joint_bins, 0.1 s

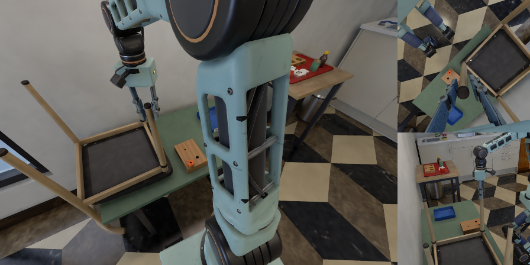R joints 1 12 12 96 -3 73 -141, 472 77 421, -1 0 -100, 44 90 -1, 34. Torso joints 217. Base. Camera -6 102 794, 63 -28 -72, -41 -91 0

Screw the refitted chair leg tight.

128 128 128 128 128 128 126 26 128 128 128 128
